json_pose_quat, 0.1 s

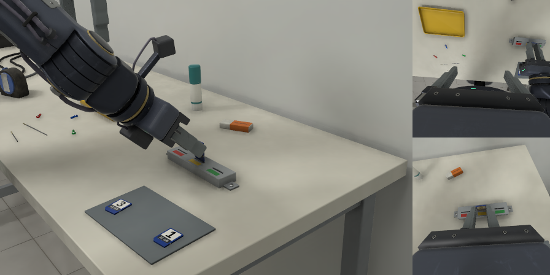R 502 -179 897, 71 0 -71, -2 -100 -2, 23. L 445 26 1056, 0 0 -100, 0 -100 0, 110. Camera 120 -733 1197, 55 74 -39, 79 -61 -4
{"right": {"position": [0.502, -0.179, 0.897], "rotation": [0.007, -0.924, 0.014, -0.383], "gripper": 0.023}, "left": {"position": [0.445, 0.026, 1.056], "rotation": [0.000, -1.000, 0.000, 0.001], "gripper": 0.110}}

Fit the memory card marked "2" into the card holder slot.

{"right": {"position": [0.501, -0.180, 0.895], "gripper": 0.017}, "left": {"position": [0.445, 0.027, 1.056]}}
